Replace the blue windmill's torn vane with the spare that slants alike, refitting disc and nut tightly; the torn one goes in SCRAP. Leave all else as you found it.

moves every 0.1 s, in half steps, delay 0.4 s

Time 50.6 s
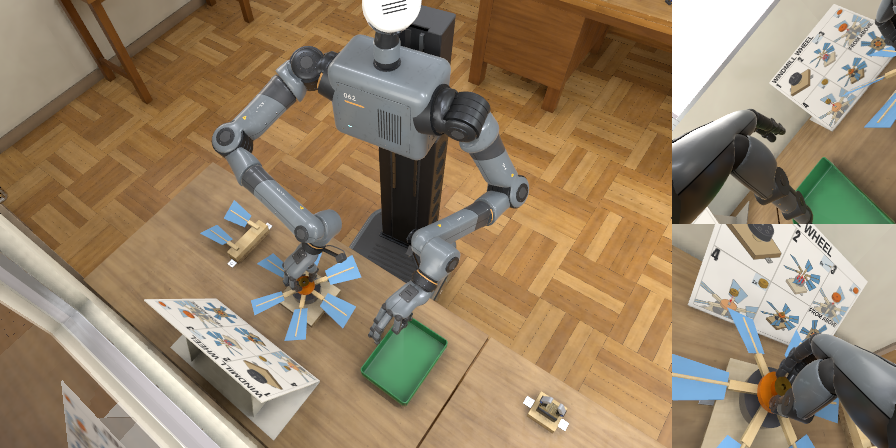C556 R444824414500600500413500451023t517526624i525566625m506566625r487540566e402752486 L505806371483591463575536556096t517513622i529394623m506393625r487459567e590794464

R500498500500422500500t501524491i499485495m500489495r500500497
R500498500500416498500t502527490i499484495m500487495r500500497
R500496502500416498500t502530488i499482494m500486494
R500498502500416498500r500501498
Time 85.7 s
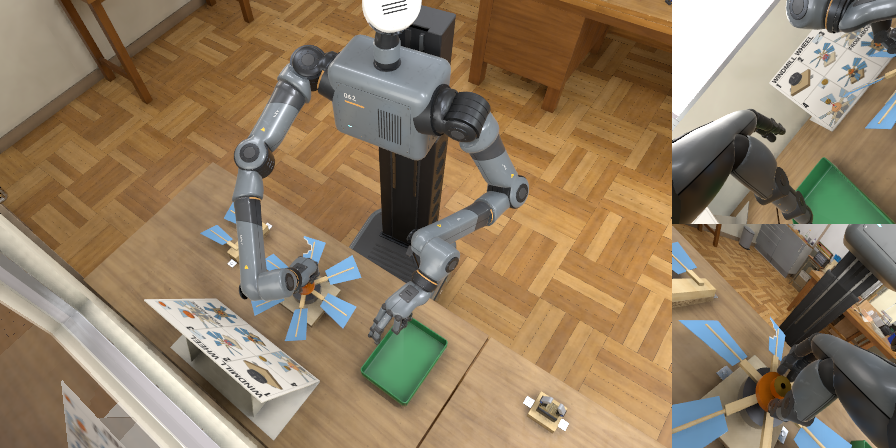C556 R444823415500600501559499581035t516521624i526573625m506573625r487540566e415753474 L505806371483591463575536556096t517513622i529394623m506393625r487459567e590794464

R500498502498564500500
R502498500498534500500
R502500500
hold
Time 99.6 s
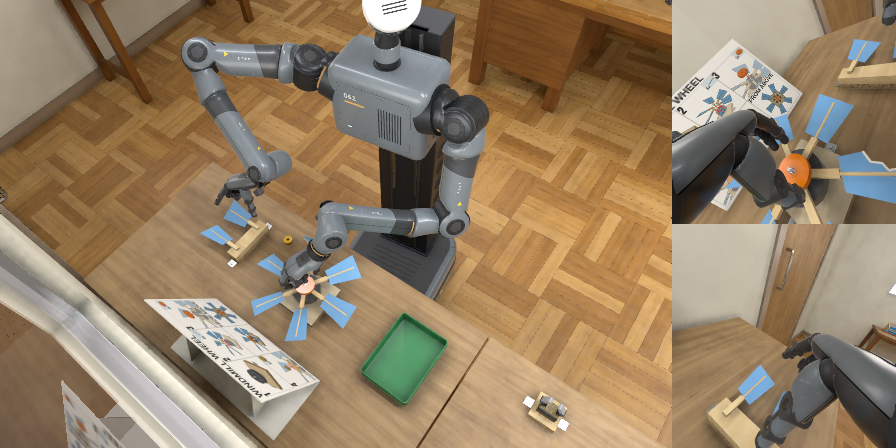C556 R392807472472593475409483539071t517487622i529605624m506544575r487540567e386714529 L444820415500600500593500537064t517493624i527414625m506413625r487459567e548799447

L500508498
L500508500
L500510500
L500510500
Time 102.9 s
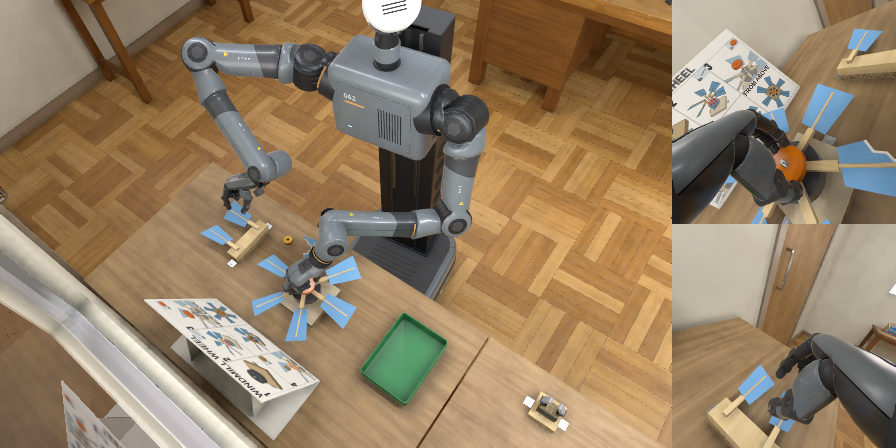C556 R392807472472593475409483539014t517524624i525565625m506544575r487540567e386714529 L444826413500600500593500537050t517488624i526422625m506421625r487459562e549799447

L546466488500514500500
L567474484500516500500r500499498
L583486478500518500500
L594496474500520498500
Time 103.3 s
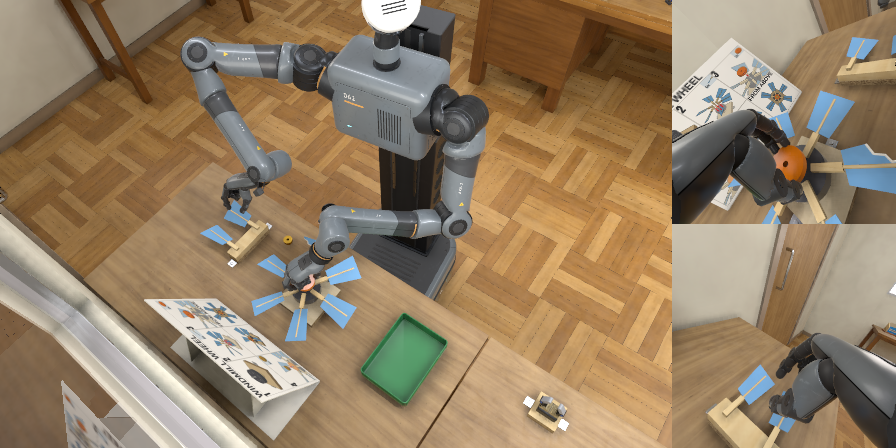C556 R392807472472593475409483539012t517526624i525566625m506544575r487540567e386714529 L447819413500600500594500533050t517487624i526422625m506421625r487459558e551798445

L600500475502520498500
L602500475502520500500
L600502475500520500500e579480514
L594508474500520500500e569480515
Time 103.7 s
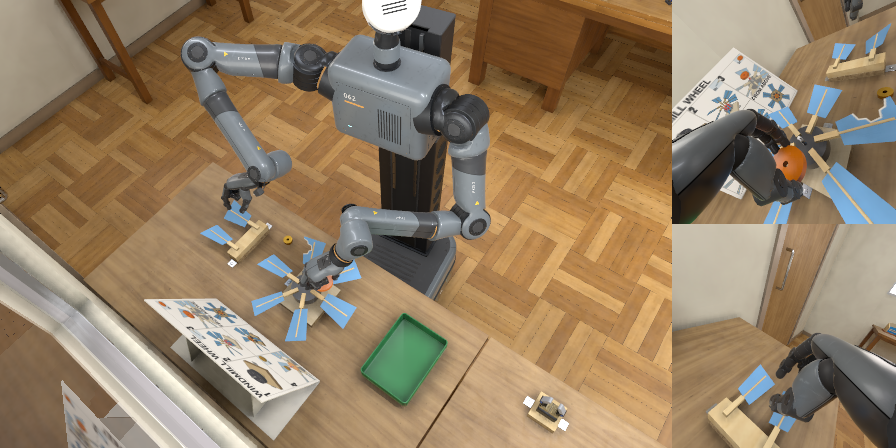C556 R392807472472593475409483538012t517527624i525566625m506544575r487540567e386714529 L464815408500600499598500520050t517487624i526422625m506421625r486458556e565797443

L581522478500520498500e559480514
L565542482500520498500
L542562487500520498500
L523576493500518498500
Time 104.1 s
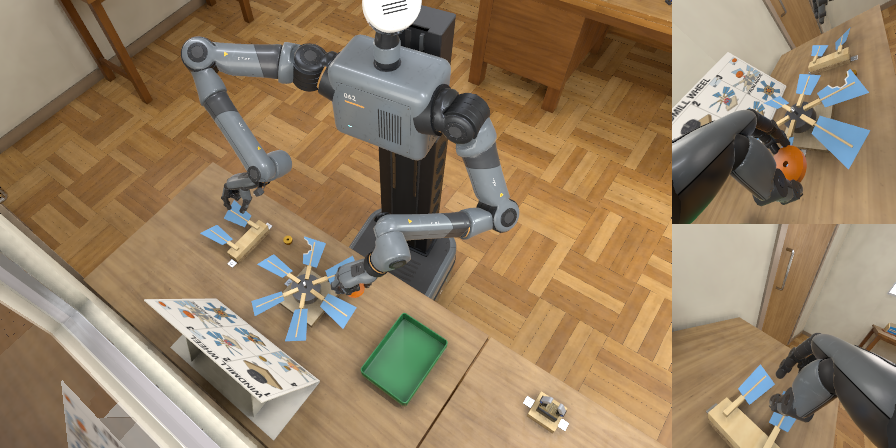C556 R392807472472593475409483538012t517527624i525566625m506544575r487540567e386714529 L486815403499600500600501505050t517487624i526422625m506421625r486458556e583792446

L510582497502516500500
L502578500500512500500
L500562502500508500500
L500544500500506500500
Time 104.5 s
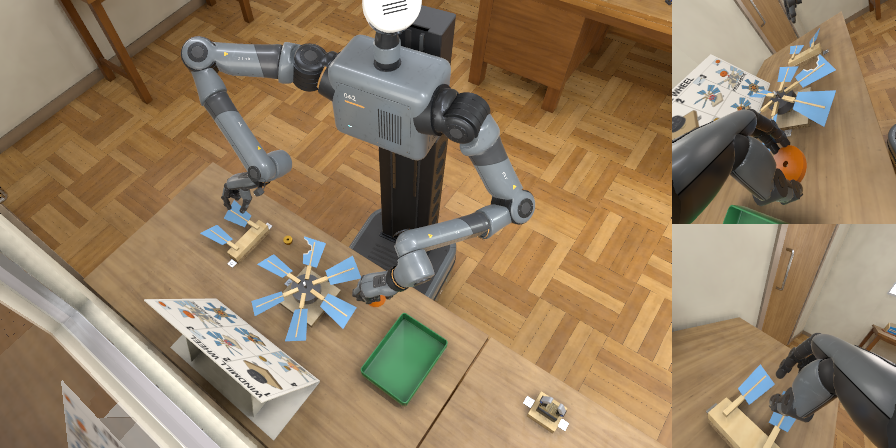C556 R392807472472593475409483539012t517527624i525566625m506544575r487540567e386714529 L496826401500600500600500491050t517487624i526422625m506421625r486458556e589790448

L500526500
L500512500
hold
hold
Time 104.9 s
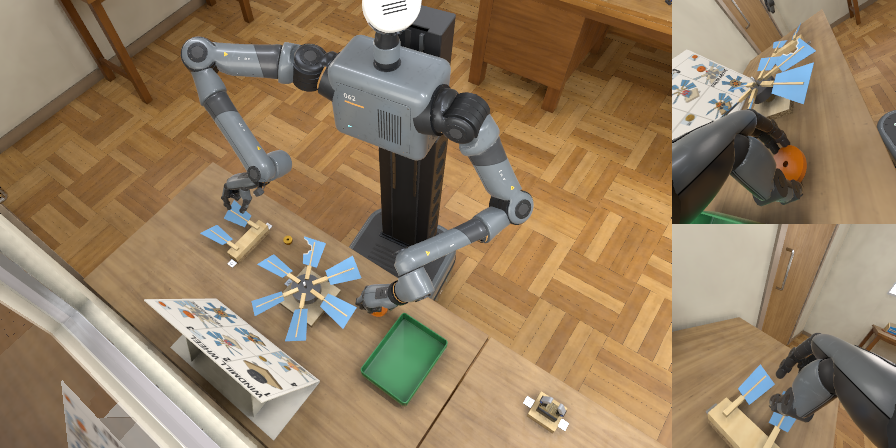C556 R392807472472593475409483539012t517527624i525566625m506544575r487540567e386714529 L497842400500600501598500482050t517487624i526422625m506421625r486458556e588791449

hold
L500500500
L500504500
L500508500
L500510500
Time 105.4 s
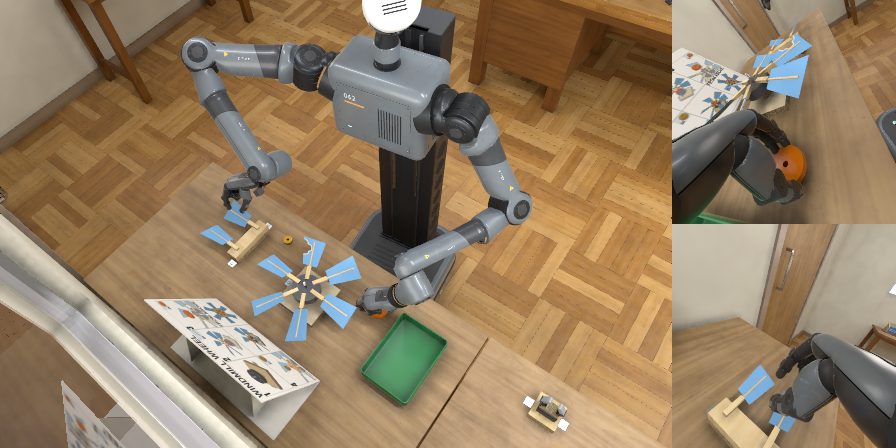C556 R392807472472593475409483539012t517527624i525566625m506544575r487540567e386714529 L497844400500600501598500482050t517487624i526422625m506421625r486458556e588791449

L500508500
L500508500
L500510500
L500500500
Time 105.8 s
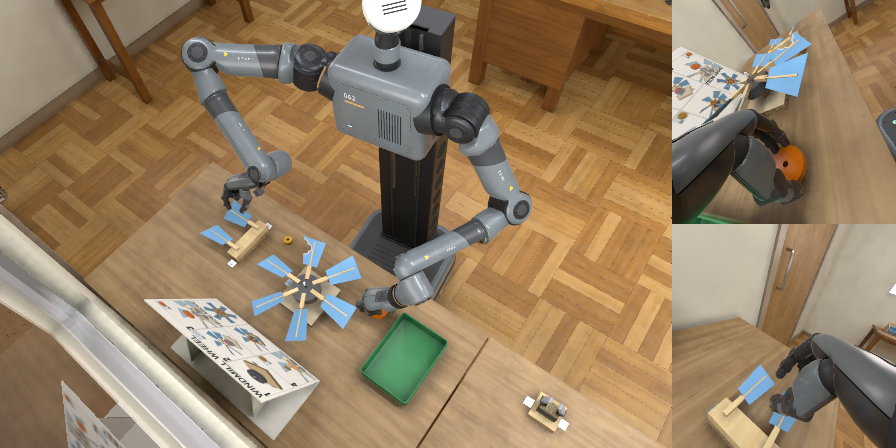C556 R392807472472593475409483539012t517527624i525566625m506544575r487540567e386714529 L497845400500600501598500482050t517487624i526422625m506421625r486458556e588791449

hold
hold
hold
hold
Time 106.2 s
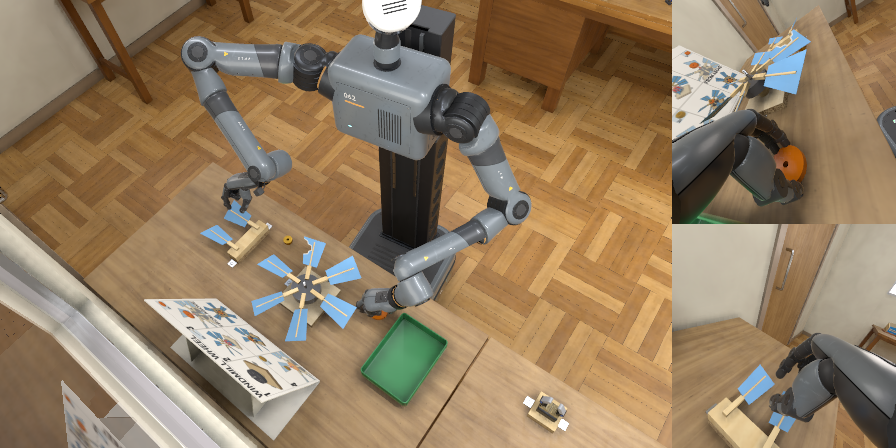C556 R392807472472593475409483539012t517527624i525566625m506544575r487540567e386714529 L497846400501600500598500482050t517487624i526422625m506421625r486458556e587791449

hold
Lt502489499i500506499
Lt501495500i500503500m500503500
Lt500501500i500499500m500499500
L500498502i500499500
L500492502t500501500i500498500m500498500
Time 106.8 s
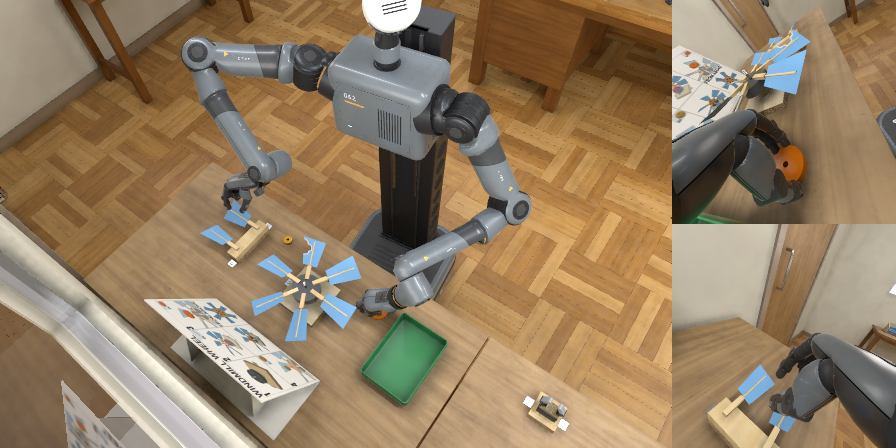C556 R392807472472593475409483539012t517527624i525566625m506544575r487540567e386714529 L497846400500600500598500482050t517488624i526422625m506421625r486458556e587791449

L500480500498498500500t500502500i500498500m500498500
L502462500496496501500t500504500i500496500m500496500
L502444500494496501500t500505500i501493500m500494500r500501504
L500424502492492501500t500502500i501495500r500502506
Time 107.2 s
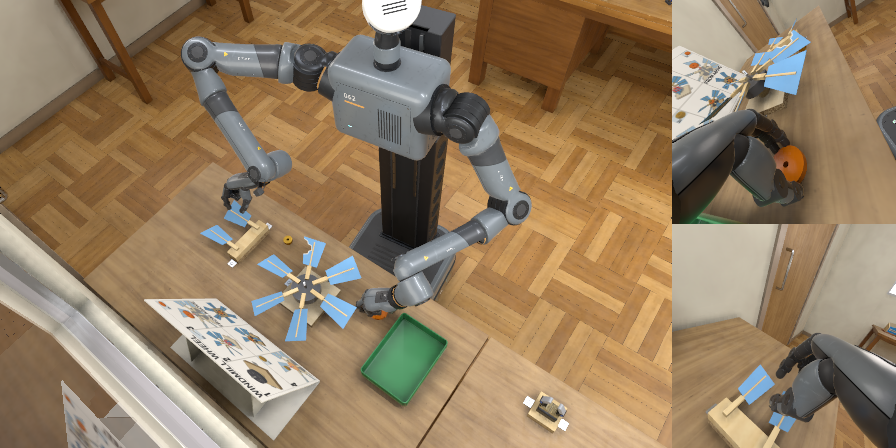C556 R392807472472593475409483539012t517527624i525566625m506544575r487540567e386714529 L497845401500600500598500482053t517489624i527420625m506419625r486458556e588791449

L498412504492488503500r500502508
L489414509490486503500
L478424515488486502500r500500504e493506507
L458444525487486504500
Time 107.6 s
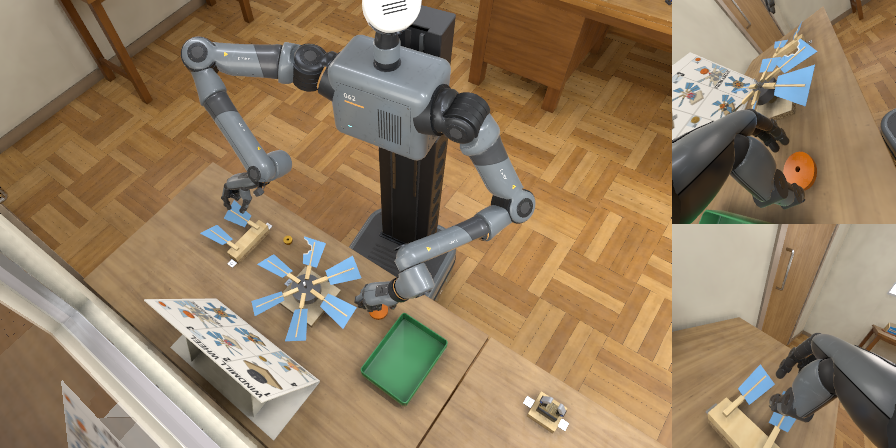C556 R392807472472593475409483539012t517527624i525566625m506544575r487540567e386714529 L497833400500600496599500486064t517494624i527414625m506414625r487459560e591790449

L439464533487486504500
L422480540485484504500
L414492545485484504500
L409496549487486506500
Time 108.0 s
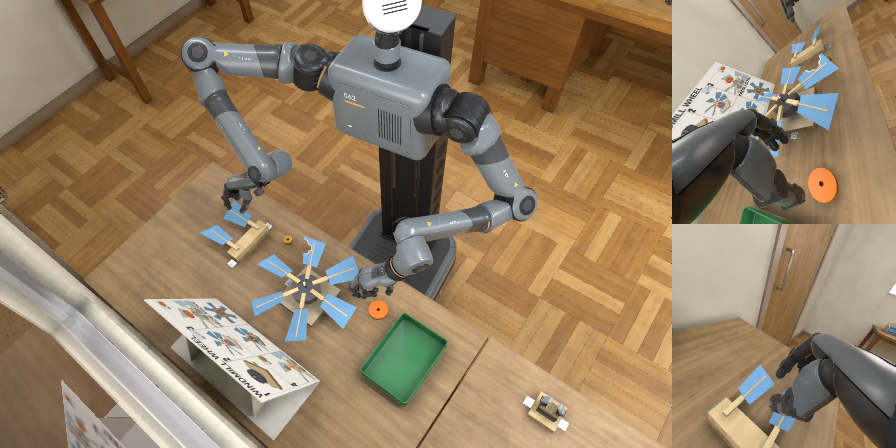C556 R392807472472593475409483539012t517527624i525566625m506544575r487540567e386714529 L493818403498599488600501495064t517493624i527413625m506413625r487460566e591790450

L409498551487486506500
L409498549487486506500
L411496547487488506500
L422496542487488506500
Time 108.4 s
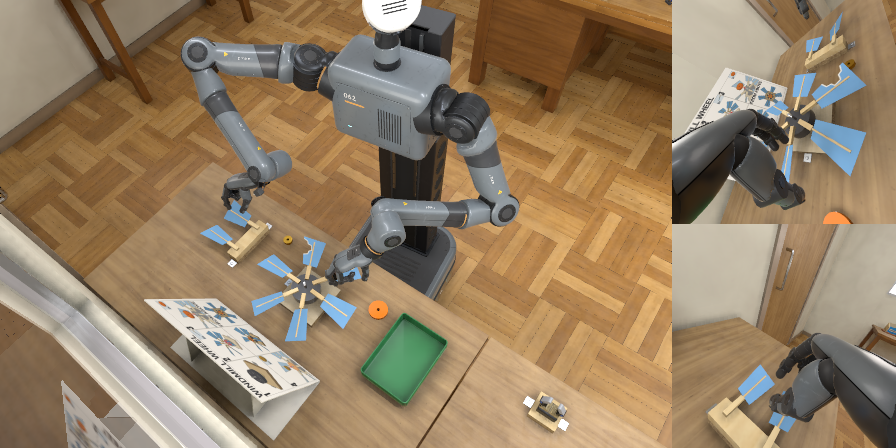C556 R392807472472593476409483539012t517527624i525566625m506544575r487540567e386714529 L473814413497597476600505508064t517493624i527413625m506413625r487460566e577797452

L435498536489490507500
L454500526493494505500
L472500517496496503500e478502497
L487500506
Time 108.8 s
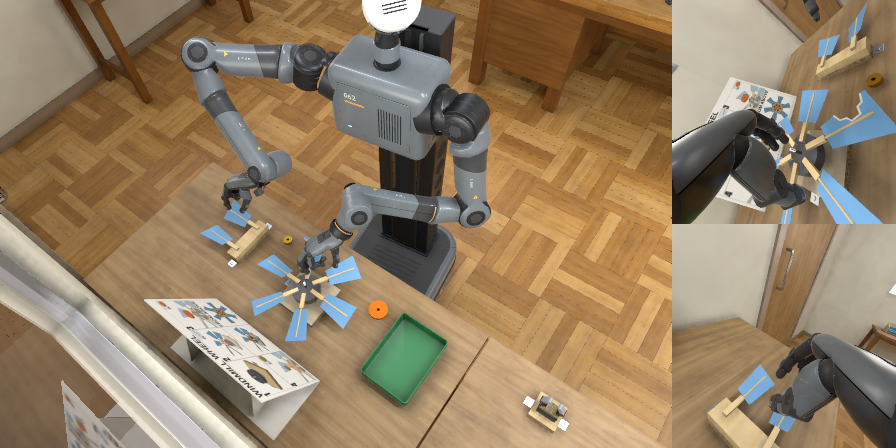C556 R392807472472593476409483539012t517527624i525566625m506544575r487540567e386714529 L454814422496594466598510518064t517493624i527413625m506413625r487460566e560802456

hold
hold
hold
hold
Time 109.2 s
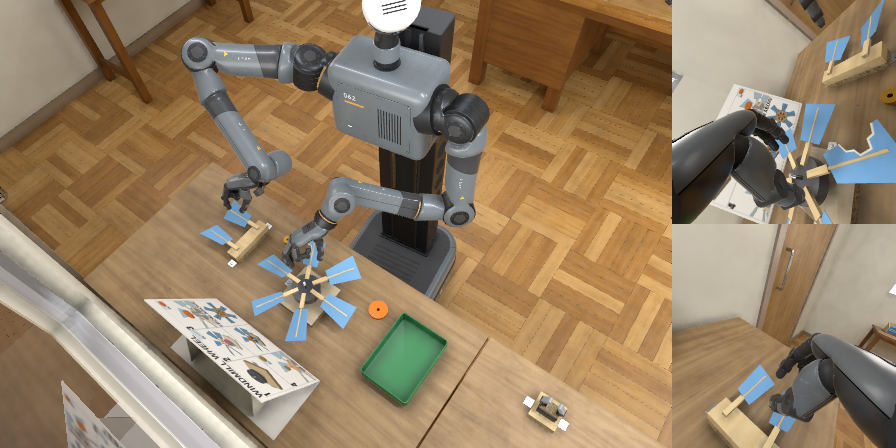C556 R392807472472593475409483539012t517527624i525566625m506544575r487540567e386714529 L446813426495592462597514521064t517493624i527413625m506413625r487460566e555802457

hold
L500500500t500502500i500497500m500505498
Lt500508500i501491500m500519490
Lt500515499i501485499m500538471
Lt500516498i501486498m500535457
Lt500512498i501491498m500519464
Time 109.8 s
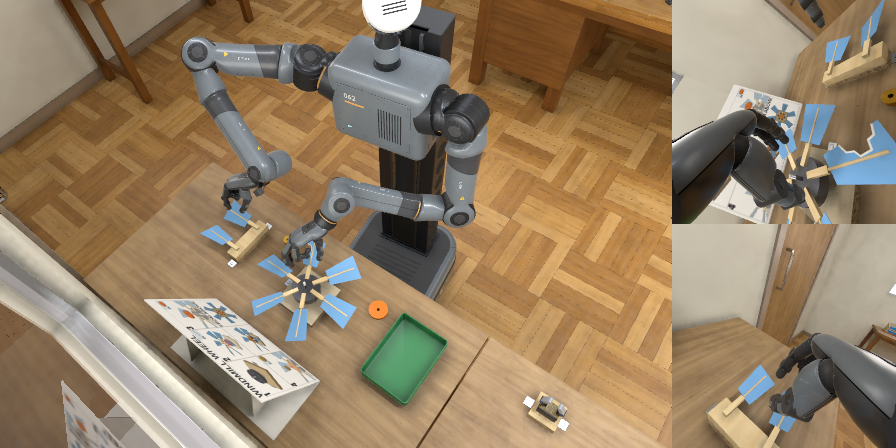C556 R392807472472593475409483539012t517527624i525566625m506544575r487540567e386714529 L446814426495593462597514521064t517493624i527413625m506414625r487460566e555802457

Lm500505481
Lm500501494
Lm500501498
Lm500500499
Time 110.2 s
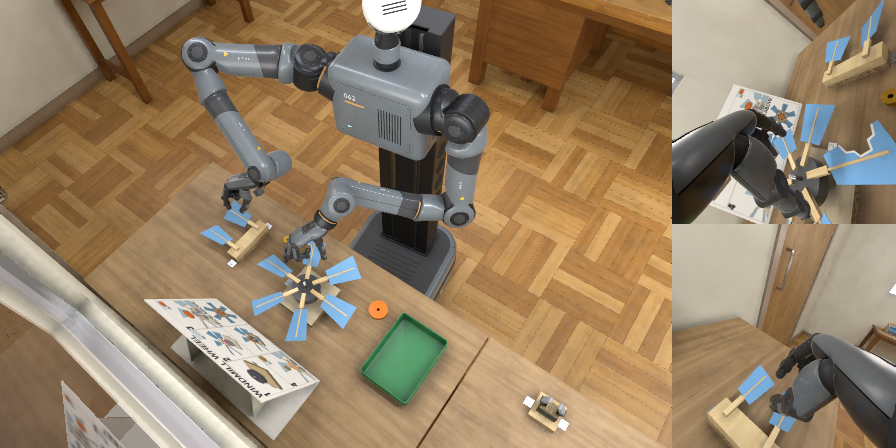C556 R392807472472593475409483539012t517527624i525566625m506544575r487540567e386714529 L446814426495593462597514521069t517511622i529396624m506455582r487460566e554802457

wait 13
Lt500496501i499509501
Lt500491502i498515502
L500502500t500489501i498516501
Lt500488500i499513500
Lt500488500i499512500
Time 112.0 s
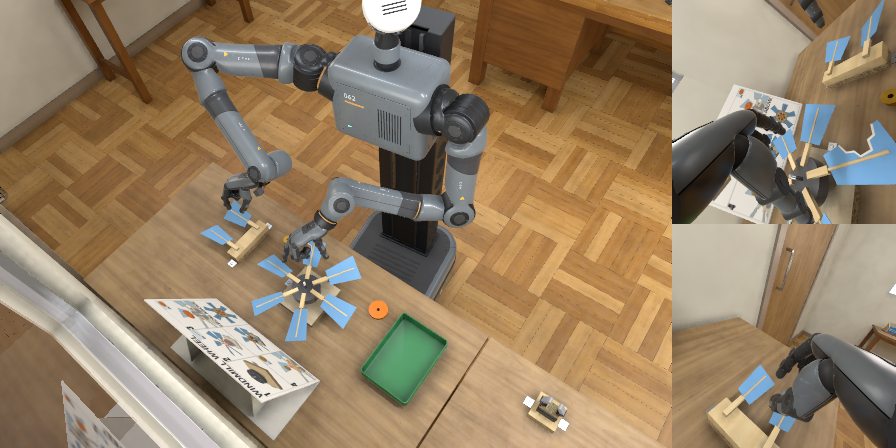C556 R392807472472593475409483539012t517527624i525566625m506544575r487540567e386714529 L446814426495593463597514521069t517512622i529398624m506456575r487460566e554802457

Lt500487500i499512500
Lt500486500i499512500
Lt500488500i499512500
Lt500491500i500505500
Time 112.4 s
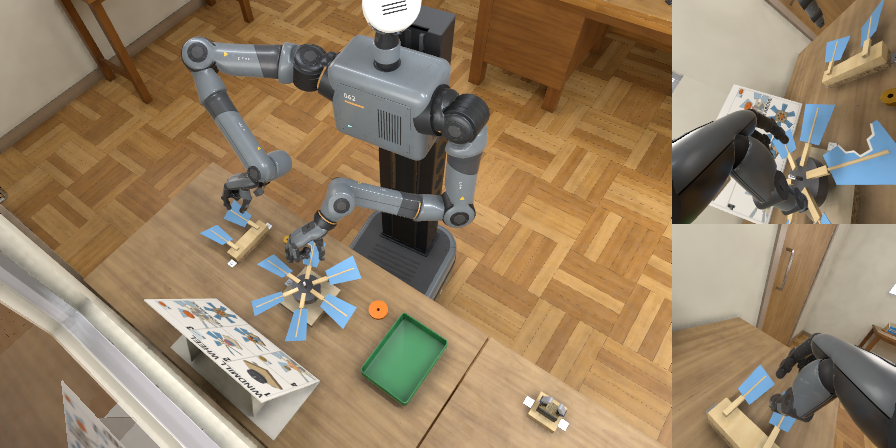C556 R392807472472593475409483539012t517527624i525566625m506544575r487540567e386714529 L446814426495593463597514521044t517497623i527417625m506456575r487460566e555802457

Lt500492500i500505500
Lt500491500
Lt500500499i499505499m500500499
Lt500501500i500501500m500500499
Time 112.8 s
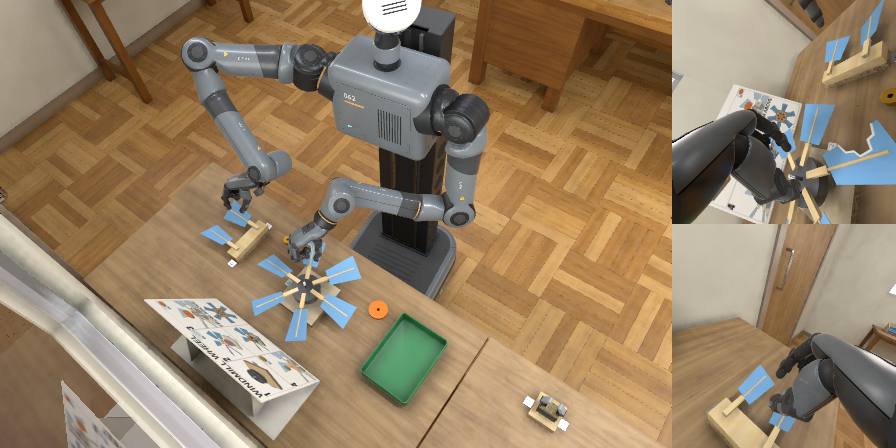C556 R392807472472593475409483539012t517527624i525566625m506544575r487540567e386714529 L446814426495593463597514521024t517483623i526430625m506456575r487460566e555802457

Lt500501500m500501500
Lt501495500i500503500m500500499
Lt500499500i500499500m500500501
Lt500499500i500499500
L500502500t499498500m500500501
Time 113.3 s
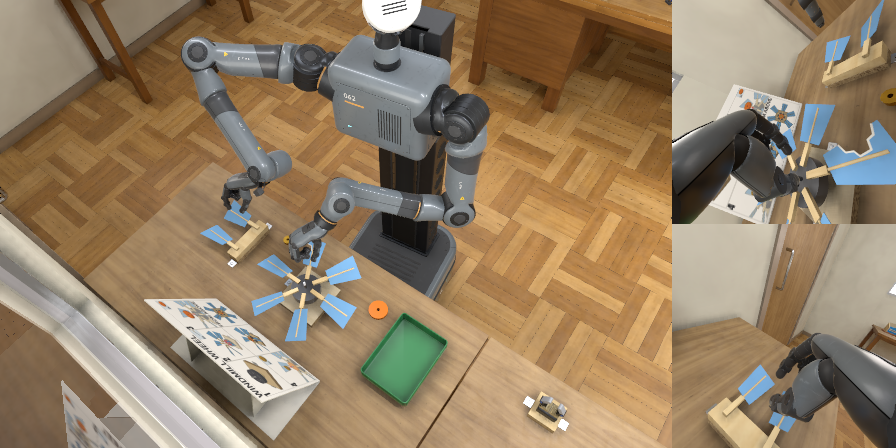C556 R392807472472593475409483539012t517527624i525566625m506544575r487540567e386714529 L446814426495593463597514521017t517478623i525435625m506456574r487460566e555802457

L500504500t500498500
L500508500
L500508500
L500508500
L500506500
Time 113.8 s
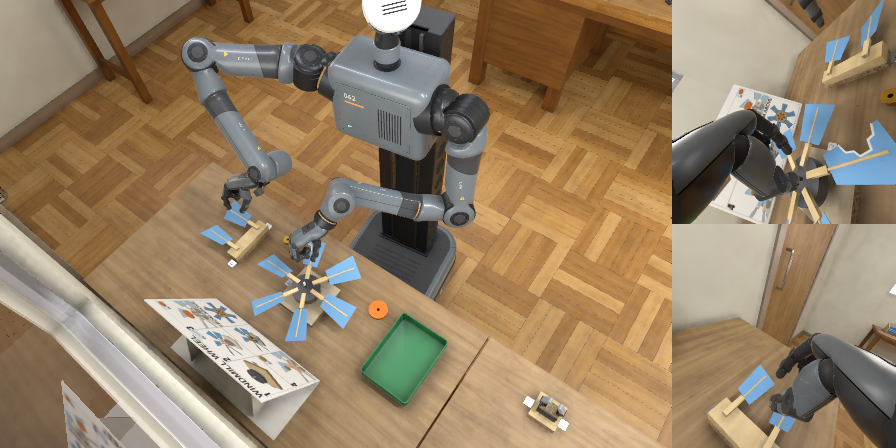C556 R392807472472593475409483539012t517527624i525566625m506544575r487540567e386714529 L446814426495593463597514521014t517475623i525434625m506456575r487460566e555802457

L500506500
L500508500
L500508500
L500508500
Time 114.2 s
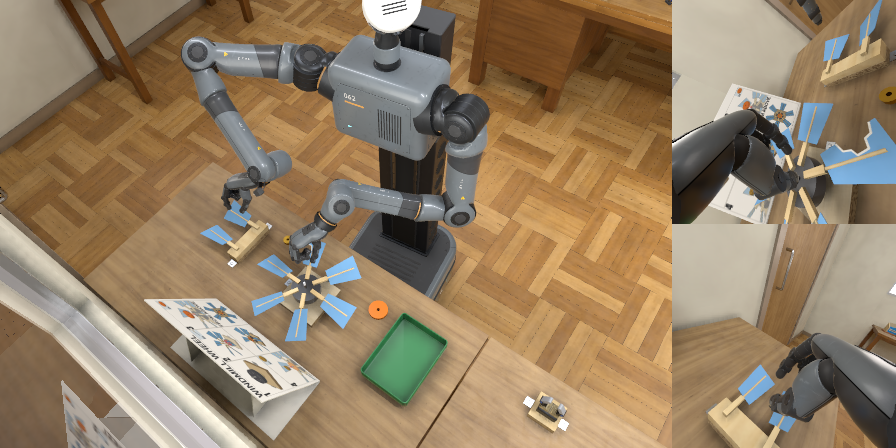C556 R392807472472593475409483539012t517527624i525566625m506544575r487540567e386714529 L446816426495593463597514521012t517474623i525434625m506456575r487460566e555803457

L500508500
L500506500
L500506500
L500508500
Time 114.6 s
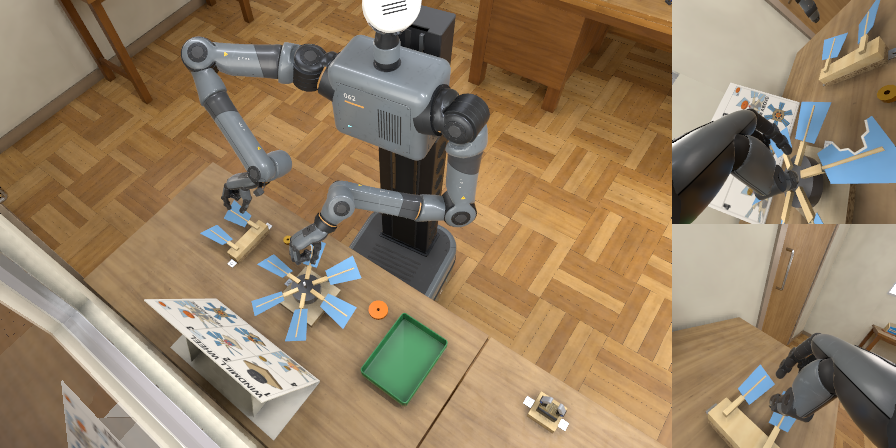C556 R392807472472593475409483539012t517527624i525566625m506544575r487540567e386714529 L446818426495593463597514521012t517474623i525434625m506456575r487460566e556803458

L500508500
L500508500
L500508500
L500508500
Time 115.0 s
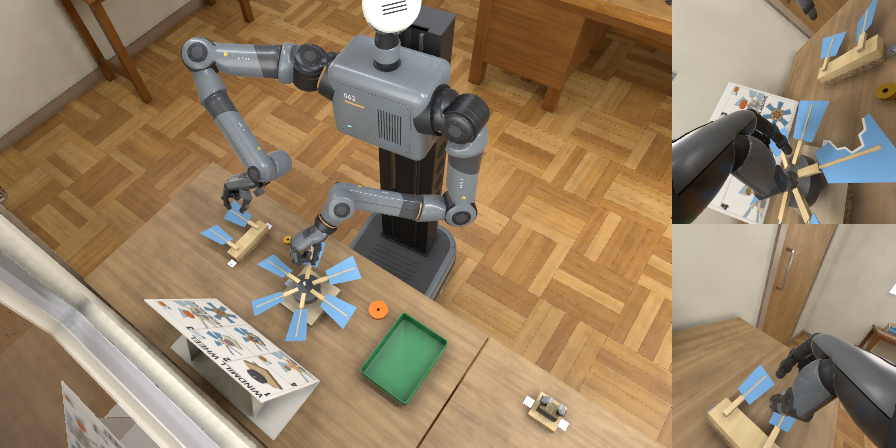C556 R392807472472593475409483539012t517527624i525566625m506544575r487540567e386714529 L446819426495593462597514521012t517474623i525434625m506456575r487460566e556803458

L500508500
L500506500
L500506500
L502508500
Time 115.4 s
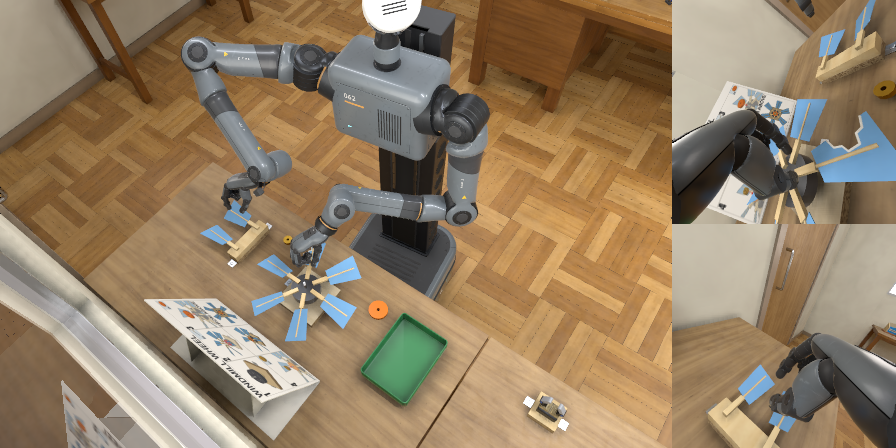C556 R392807472472593475409483539012t517527624i525566625m506544575r487540567e386714529 L446821426495593462597514521012t517474623i525434625m506456575r487460566e557803458

L502508500
L500508500
L500508500
L500510500
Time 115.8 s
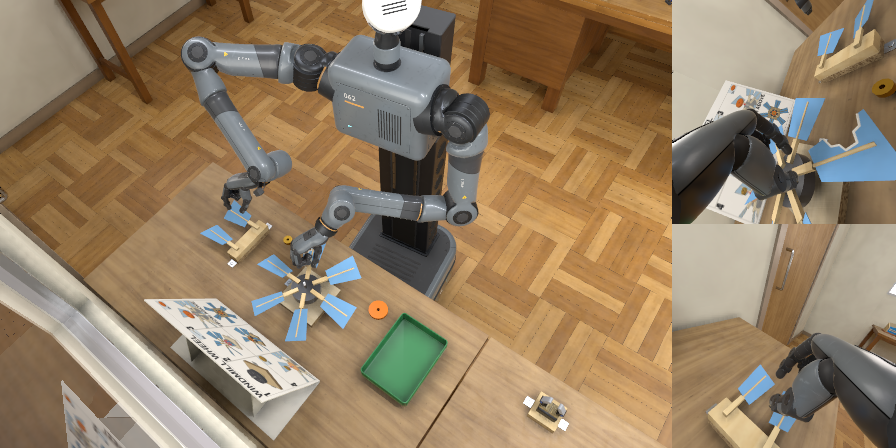C556 R392807472472593475409483539012t517527624i525566625m506544575r487540567e386714529 L446823426495593462597514521012t517474623i525434625m506456575r487460566e557803458

L500514500
L500518500
L500520500
L500518500
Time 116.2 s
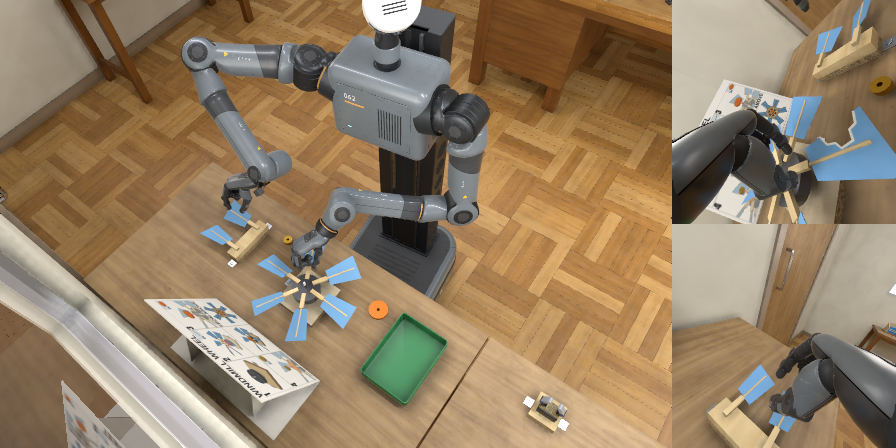C556 R392807472472593475409483539012t517527624i525566625m506544575r487540567e386714529 L446825426495593463597514521012t517474623i525434625m506456575r487460566e557803459

L500514500
L500508500
L500504500
hold
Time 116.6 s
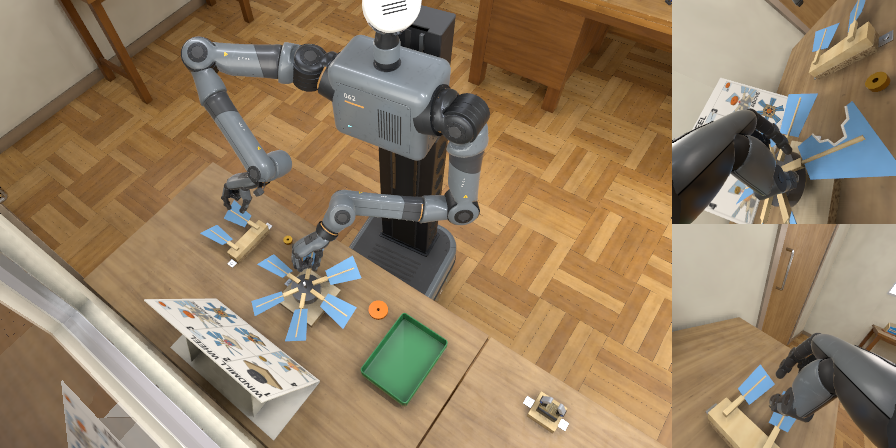C556 R392807472472593475409483539012t517527624i525566625m506544575r487540567e386714529 L446829426495593462597514521012t517474623i525434625m506456575r487460566e558803459

hold
Li500501500
Lt500496500i500505500
hold
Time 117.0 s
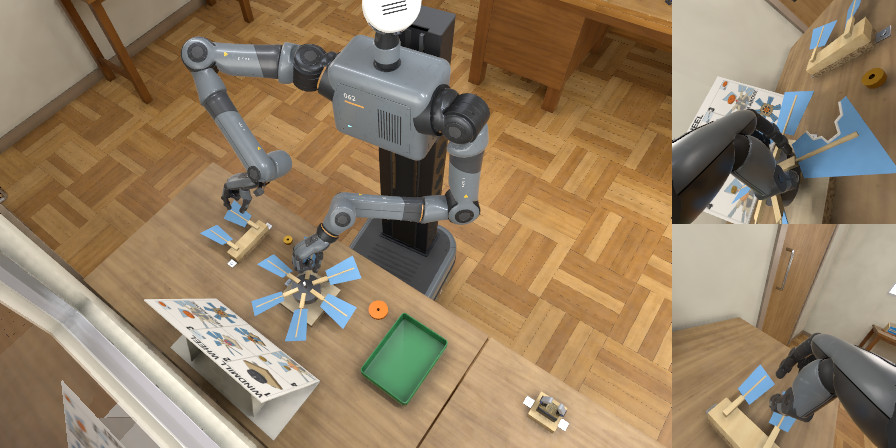C556 R392807472472593475409483539012t517527624i525566625m506544575r487540567e386714529 L446830426495593462597514521012t517474623i525434625m506456575r487460566e558803460

Lt500496500i500505500
Lt500497500i500505500
Lt500497500i500505500
Lt500497500i500505500
Lt500499500i500506500
Lt500497499i500504498m500500499
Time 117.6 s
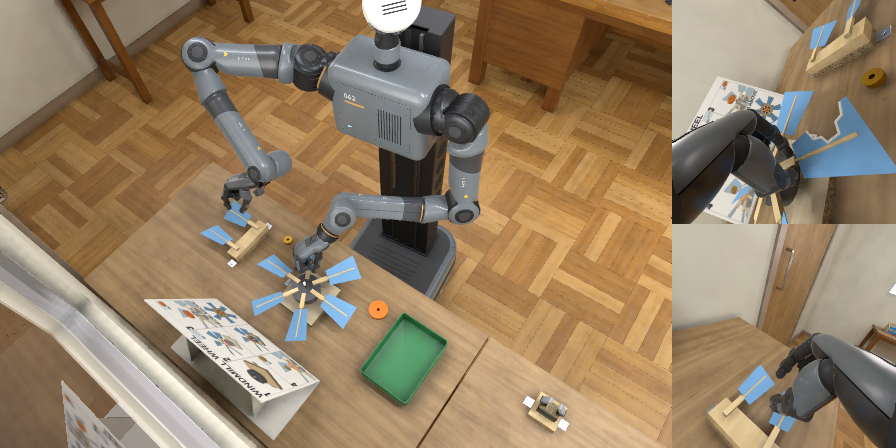C556 R392807472472593475409483539012t517527624i525566625m506544575r487540567e386714529 L446830426495593462597514521006t517470623i525439625m506456575r487460566e558803460

L502500500t501491498i499509496m500500497r500500498
Lt502485495i499513493r500500497
Lt502484495i499514494m500500497r500500497
Li499514494m500500497r500500497
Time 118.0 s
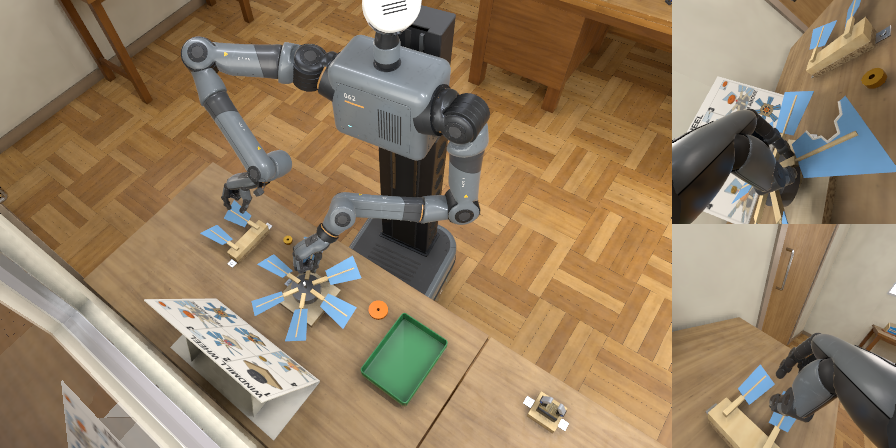C556 R392807472472593475409483539012t517527624i525566625m506544575r487540567e386714529 L446830426495593462597514521002t517468624i524444626m506456575r487460566e558803460

Lm500500497r500500497
Li499515494m500500497r500500497
Lt504485496m500500497r500500497
L500496500
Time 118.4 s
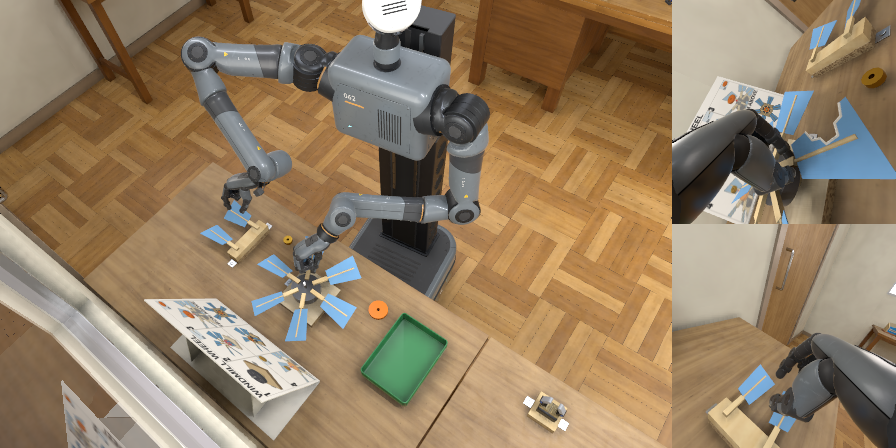C556 R392807472472593475409483539012t517527624i525566625m506544575r487540567e386714529 L446830426495593462597514521000t516466623i524445624m506456572r487460564e559803460

L500494500m500500497r500499498
L500488500
L500484502
L500480502m500499498r500499499
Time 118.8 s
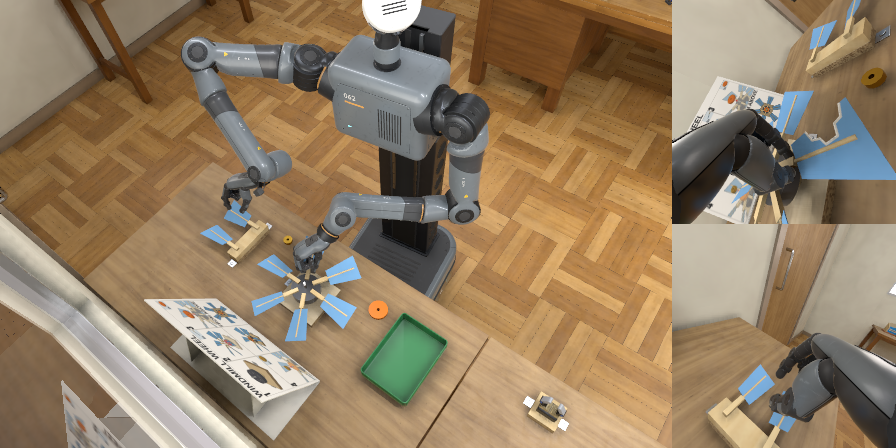C556 R392807472472593475409483539012t517527624i525566625m506544575r487540567e386714529 L446830426495593462597514521000t516466623i524445625m506456568r487460560e559803460

L500478500
L500474498
L500472500
L500476500
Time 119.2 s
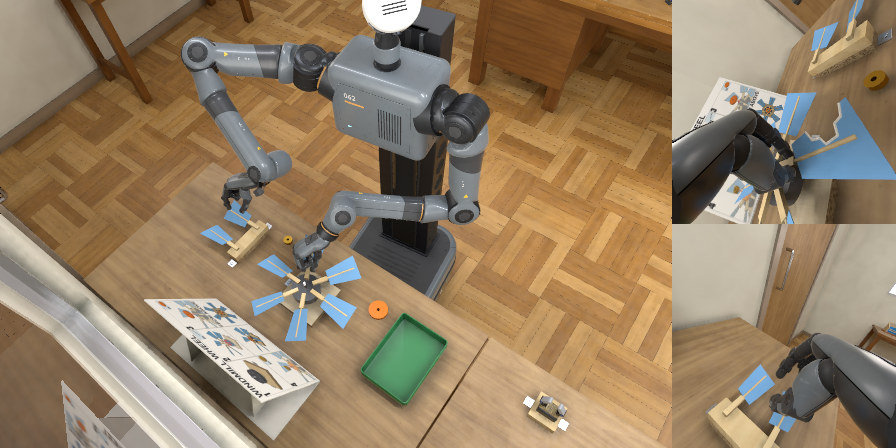C556 R392807472472593475409483539012t517527624i525566625m506544575r487540567e386714529 L446828426495593462597514521000t516466623i524445625m506456565r487459558e558803459

L500482500
L500492500
hold
hold
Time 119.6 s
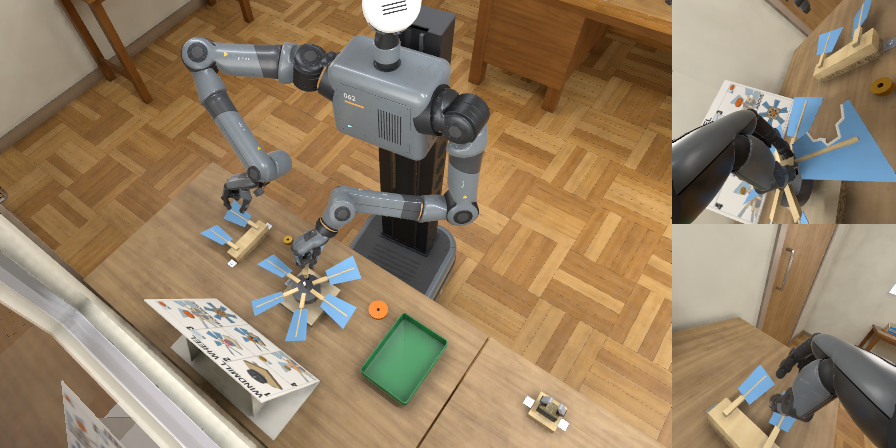C556 R392807472472593475409483539012t517527624i525566625m506544575r487540567e386714529 L446823426495593462597514521000t516466623i524445625m506455564r487458557e557803459

L504492497502504500500
L509484489502508498500
L520480472502510498500
L534482456502514498500
